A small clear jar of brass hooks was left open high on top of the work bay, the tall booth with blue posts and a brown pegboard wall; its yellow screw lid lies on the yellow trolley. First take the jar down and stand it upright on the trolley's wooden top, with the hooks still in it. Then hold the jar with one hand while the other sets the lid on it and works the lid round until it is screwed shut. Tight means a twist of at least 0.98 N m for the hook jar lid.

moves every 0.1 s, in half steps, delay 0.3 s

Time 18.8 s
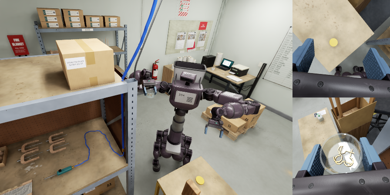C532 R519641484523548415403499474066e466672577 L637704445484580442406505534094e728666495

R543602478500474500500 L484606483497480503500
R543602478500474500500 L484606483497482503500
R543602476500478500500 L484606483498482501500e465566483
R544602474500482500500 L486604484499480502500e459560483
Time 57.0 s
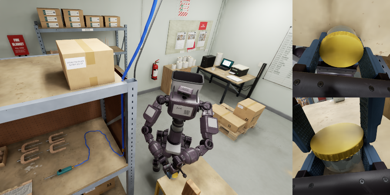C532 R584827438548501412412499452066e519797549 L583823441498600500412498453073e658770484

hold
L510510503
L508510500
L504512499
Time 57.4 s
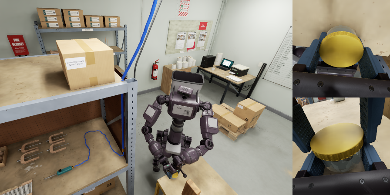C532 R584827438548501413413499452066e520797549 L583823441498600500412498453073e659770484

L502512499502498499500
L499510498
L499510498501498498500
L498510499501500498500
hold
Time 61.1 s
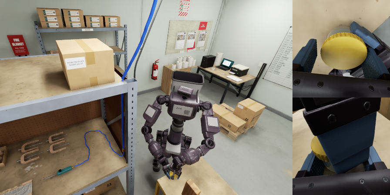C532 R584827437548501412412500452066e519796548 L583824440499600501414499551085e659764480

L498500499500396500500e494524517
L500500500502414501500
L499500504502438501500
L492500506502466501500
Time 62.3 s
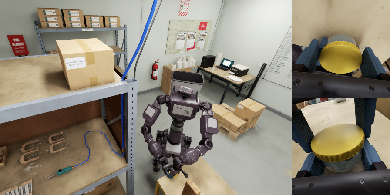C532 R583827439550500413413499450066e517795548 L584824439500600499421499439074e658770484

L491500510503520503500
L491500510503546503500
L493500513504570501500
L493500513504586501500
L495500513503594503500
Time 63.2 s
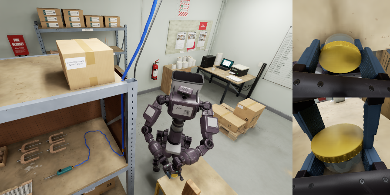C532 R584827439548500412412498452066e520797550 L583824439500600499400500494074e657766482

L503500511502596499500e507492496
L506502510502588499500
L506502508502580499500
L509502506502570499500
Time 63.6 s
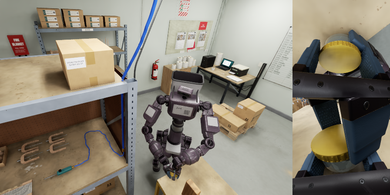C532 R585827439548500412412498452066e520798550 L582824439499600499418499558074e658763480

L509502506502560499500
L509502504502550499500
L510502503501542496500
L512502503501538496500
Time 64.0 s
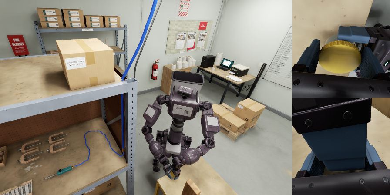C532 R586827438549501413413498451066e520797549 L582824440498600500463500593074e658761479

L512502503501536496500
L512502503501530496500
L514502504501526496500
R500500500500500500500 L500500500500498500500
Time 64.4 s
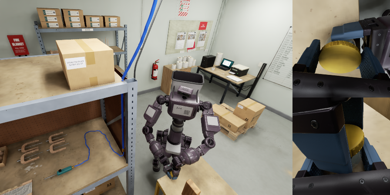C532 R585827438546500411411499454066e522799550 L582824440498600500490500599074e658759478

hold
hold
hold
hold
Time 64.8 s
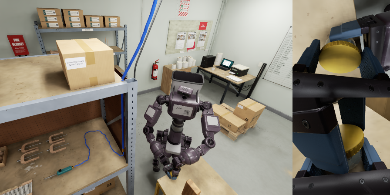C532 R585827438544500410410499456066e524800551 L581825440498600501497499600074e657759478

L500500500498508499500
L500500500498518499500
L500500500500526500500
L500500500500528500500
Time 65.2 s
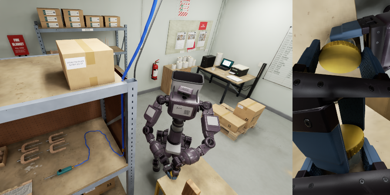C532 R585827438545500411411499455066e523799551 L581824440497600501495499600074e658759478

L502500501498528499500
R500500500500500500500 L500500500500500500500
hold
hold
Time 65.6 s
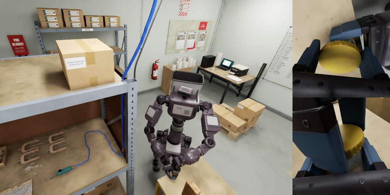C532 R585827437540500408408498460066e527802554 L581825440497600501504499600074e657759478

hold
L500500500
hold
L500500500500504500500
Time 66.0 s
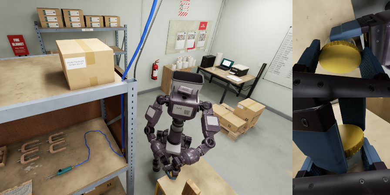C532 R585827437540500408408498460066e527802554 L581825440497600501504499600074e657759478

L500500500500512500500
L500500500500520500500
L500500500498526499500
L502502501498530499500
L502500501498532499500
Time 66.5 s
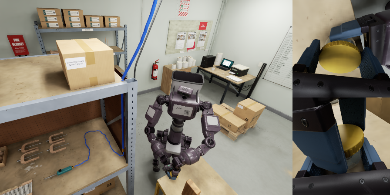C532 R585827437539500408408498461066e529803555 L581825440496600501506499600074e657758478

R500500500500500500500 L500500500500498500500
hold
hold
hold
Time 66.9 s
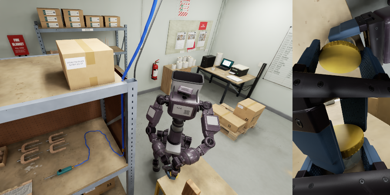C532 R584827437535500406406498465066e532805557 L581825440497600502518499598074e657758478

R501500498 L500500500
L500500500500500500500
L500500500500506500500
L499500502500516500500
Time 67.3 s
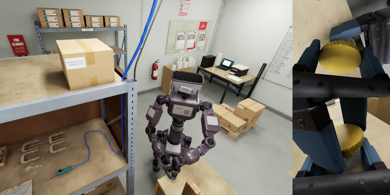C532 R584827437536500407407498464066e531805557 L581825440497600501514499599074e657758478

L499502502500524500500
L502502501498530499500
L502502499498528499500
L503500497498524499500
L503500497498520499500
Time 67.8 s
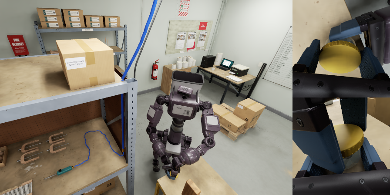C532 R584827437533500406406498467066e534806559 L580825440496600502519499598074e657758478

L503500497498520499500
L503500495498520499500
L503500495498520499500
hold
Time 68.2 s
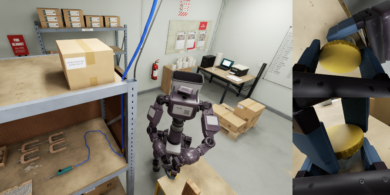C532 R583827437532500405405499468066e535806559 L580825440496600502528499596074e657757477

hold
hold
hold
hold
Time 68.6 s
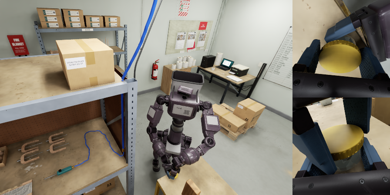C532 R583827437533500405405499467067e534806559 L580825441496600503534499594074e657757477

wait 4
L501500498500500500500
hold
hold
hold
L500500500500500500500
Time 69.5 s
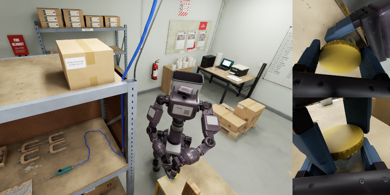C532 R584827437534500406406499466066e533806558 L581825441496600503533499594074e657757477

hold
hold
hold
L500500500500502500510
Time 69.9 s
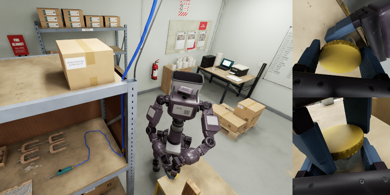C532 R584827437535500406406499465066e532805557 L581825440496600503532499595074e657757477

L500500500500502500506
hold
hold
hold
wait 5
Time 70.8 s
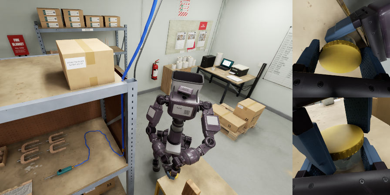C532 R584827437535500406406498465066e532805557 L581825440496600502532499595079e657757477

L500492500
L501484498501500498507
L509476496499500496500
L520476495498496493500
R500500500500498500500 L518484494498476493500
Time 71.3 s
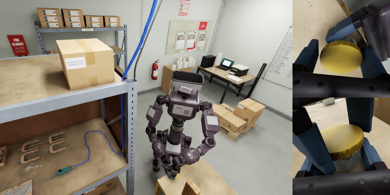C532 R584827437536500407407498464066e532805557 L581824440496600502533499594079e657757477

R500500500500494500500 L507496496499452498500
R498500499501492498500 L500500500500428500500
R498498499501490498500 L500502500500412500500
R500498500500490500500 L500500500500406500500
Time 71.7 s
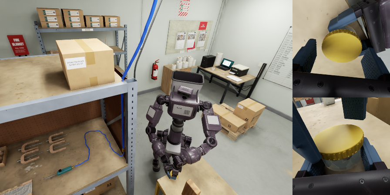C532 R584827437536500407407498464066e531804556 L584820439500600501526499597086e659754476

R498500499502490501500 L500500500500404500500
R498500499502492499500 L500500500500404500500
R498498499501494498500 L500500500500404500500e497520510
R500500500500494500500 L500500500500404500500
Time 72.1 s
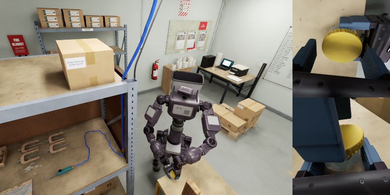C532 R584827437542500409409499458066e525801552 L584820439500600500466500594086e659756477

R500500500 L500502500500404500500
R500498500500498500500 L500500500500404500500
L500500500501404498500
L500500500501404498500
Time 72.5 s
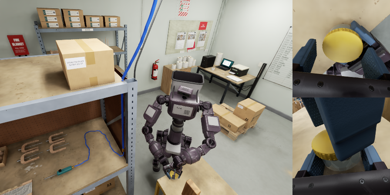C532 R584827437547500412412500453066e520797549 L584820439500600500413500549086e659760478

L500502500500406500500
L500500500500424500500
L499500502500446500500e497516510
L500500500500470500500
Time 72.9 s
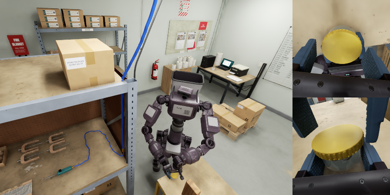C532 R584827437548500412412500452066e520796548 L584820439501600501402501479086e658763480

hold
hold
hold
L499508502
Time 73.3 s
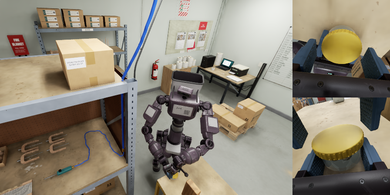C532 R584827437548500412412500452066e520797548 L584820439500600501420501440086e658766482

L498516501498502499500
L497518503
L497512503
L499508502
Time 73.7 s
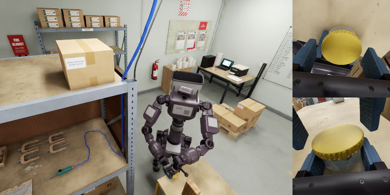C532 R584827437548500412412500452066e520796548 L584821439500600501420500440086e658766482

hold
hold
L500500500500500500474
hold
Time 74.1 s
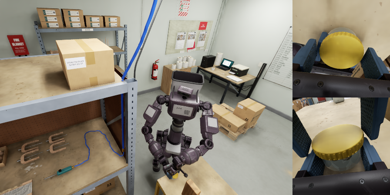C532 R584827437548500412412500452066e520796548 L583823440500600500420500441086e657767483

hold
hold
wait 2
L500498500
L500496500
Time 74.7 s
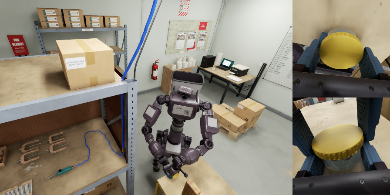C532 R584827437548500412412500452066e520797548 L583823439500600500420500441074e657767483

L500494500
L500494500
hold
hold
R500500500500500500500 L499496502
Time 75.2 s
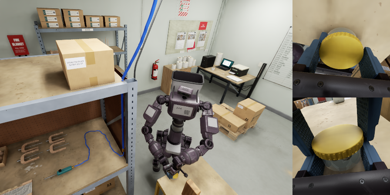C532 R584826437548500412412500452066e520796548 L583823439500600500420500440074e657767483

hold
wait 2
R500502500500500500510
hold
hold
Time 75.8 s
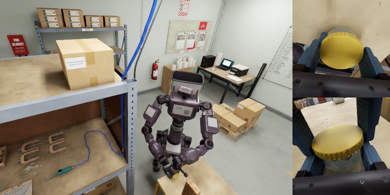C532 R584826437548500412412500452066e519796548 L583823439501600500420500440074e657767483

hold
hold
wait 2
L499500502
L496500507
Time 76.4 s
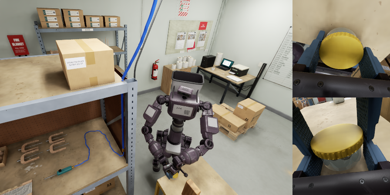C532 R584826437548500412412500452076e519796548 L583822440500600500420500441074e657767482

L496500507
hold
hold
R500500500500500500474
hold
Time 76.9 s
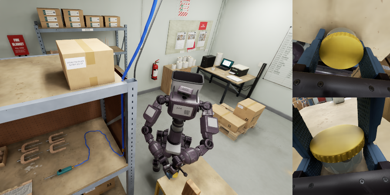C532 R584826437548500412412500452076e520796548 L583822441500600500420500441074e657767483

hold
hold
hold
hold
hold
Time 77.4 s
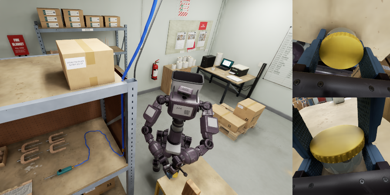C532 R584826437548500412412500452068e520796548 L583822441500600500420500441074e657767483

hold
L500500500500508500500
L500500500500516500500
L501500502500522500500
L501498502500524500500
L502498501500520500500
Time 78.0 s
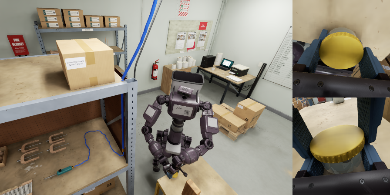C532 R584826437547500412412499453066e520797549 L583822441500600500419500441074e657767483

hold
L502498501
L502498501
hold
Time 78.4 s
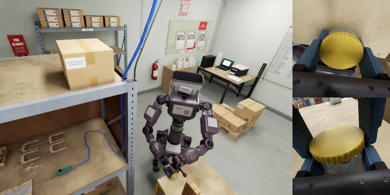C532 R584826437544500410410499456067e522799551 L582822441500600500415500448074e658767482

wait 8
R500500500500500500500
hold
hold
hold
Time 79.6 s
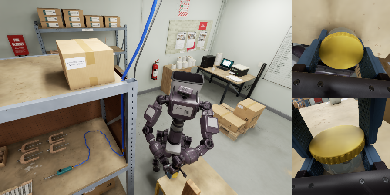C532 R584826437544500410410499456067e522799551 L582823441500600500414499448074e658767482

hold
hold
R500500500500494500517
hold
hold
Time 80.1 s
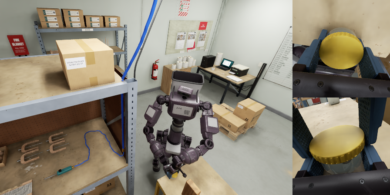C532 R584826437542500409409499458067e524800552 L582823441500600500414499450074e658767482

hold
hold
hold
R498498506500492500510 L503502497
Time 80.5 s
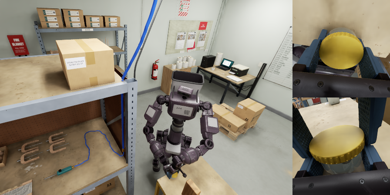C532 R584826437543500410410499457075e524800552 L582822441500600500413500451074e658767482

R493500519502488499500 L504506491
R485500527 L506510485
R481498534500496500500 L506510483
R480496536500496500500 L508508486
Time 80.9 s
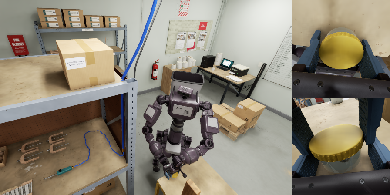C532 R583826438547500412412499453094e521798550 L583823440500600500412500452074e658767482

R481496534 L507510487
R485498527 L504510493
R488500522500498500500 L501508496501500498500
R493498513 L500506500
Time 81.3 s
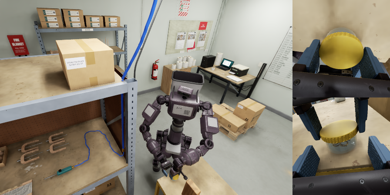C532 R579826445550501413413500450094e513796554 L584825437500600500412500452074e657766482

R497500505 L500502500
hold
hold
hold
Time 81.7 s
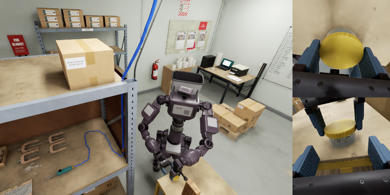C532 R577826449551501414414500449094e509796558 L585827436501600500412501452074e656766482

L498500499500500500516
hold
hold
hold
hold
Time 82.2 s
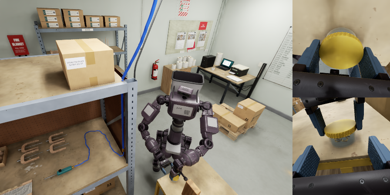C532 R577826449551501414414500449094e509796558 L585827436501600500412501452074e656766482

hold
R497498505502500501500 L502490501
R493496513505500503500 L502474501
R488494524507500504500 L502454501
R486490531509502504500 L501436502500498500500
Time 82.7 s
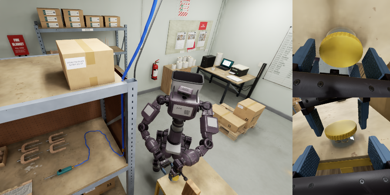C532 R577826449551501414414500449094e509796558 L585826436501600500412501452090e656766482

R484488537513502507500 L508428508500492500500
R483486543514500508500 L517428521500480500500
R478484546514500508500 L526434527500470500500
R476484545514502508500 L527448532502466501500
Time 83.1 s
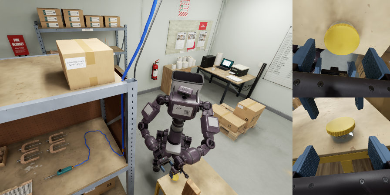C532 R574824454550508414413501450094e509799566 L585815437501600500413501451090e659763480

R477488540513502507500 L527460532501466502500
R481490534511502507500 L525468529500470500500
R482490530511500507500 L523472524500474500500
R485490527509500504500 L517476523502478501500
